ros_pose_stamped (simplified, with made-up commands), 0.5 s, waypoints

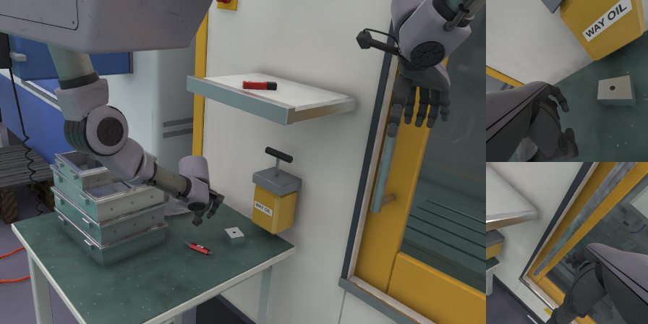R 446 -292 456, 0 0 -100, 100 0 0, 96, tips 15 -12 123, 26 105 124, 5 106 125, -16 106 122, -40 102 103. L 451 207 40, -6 16 -99, -95 -30 1, 17, tips 15 -24 108, 23 -69 110, 5 -43 74, -11 -40 66, -27 -38 59. Base. Camera -334 -521 661, 74 56 -37, 63 -77 8
right_pose: {position: {x: 0.4457, y: -0.2923, z: 0.4563}, orientation: {x: -0.707, y: -0.707, z: 0.000, w: 0.000}}
right_gripper: {position: 0.0960}
right_thumb: {thumb_x: 0.0150, thumb_y: -0.0120, thumb_z: 0.1231}
right_index: {index_x: 0.0259, index_y: 0.1054, index_z: 0.1244}
right_middle: {middle_x: 0.0050, middle_y: 0.1062, middle_z: 0.1253}
right_ring: {ring_x: -0.0161, ring_y: 0.1062, ring_z: 0.1217}
right_little: {little_x: -0.0397, little_y: 0.1020, little_z: 0.1032}
left_pose: {position: {x: 0.4508, y: 0.2074, z: 0.0398}, orientation: {x: -0.804, y: 0.589, z: 0.071, w: 0.047}}
left_gripper: {position: 0.0171}
left_thumb: {thumb_x: 0.0155, thumb_y: -0.0241, thumb_z: 0.1084}
left_index: {index_x: 0.0229, index_y: -0.0690, index_z: 0.1097}
left_middle: {middle_x: 0.0050, middle_y: -0.0434, middle_z: 0.0744}
left_ring: {ring_x: -0.0113, ring_y: -0.0400, ring_z: 0.0662}
left_little: {little_x: -0.0270, little_y: -0.0376, little_z: 0.0595}
base: {forward: 0.0000, left: 0.0000, turn_left: 0.000}

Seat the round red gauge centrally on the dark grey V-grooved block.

right_pose: {position: {x: 0.4456, y: -0.2923, z: 0.4563}, orientation: {x: -0.707, y: -0.707, z: 0.000, w: 0.000}}
left_pose: {position: {x: 0.4507, y: 0.2075, z: 0.0397}, orientation: {x: -0.804, y: 0.589, z: 0.072, w: 0.047}}
left_thumb: {thumb_x: 0.0153, thumb_y: -0.0239, thumb_z: 0.1084}
left_index: {index_x: 0.0232, index_y: -0.0683, index_z: 0.1098}
left_middle: {middle_x: 0.0050, middle_y: -0.0435, middle_z: 0.0736}
left_ring: {ring_x: -0.0114, ring_y: -0.0400, ring_z: 0.0655}
left_little: {little_x: -0.0271, little_y: -0.0376, little_z: 0.0594}
base: {forward: -0.0352, left: -0.0008, turn_left: -0.044}
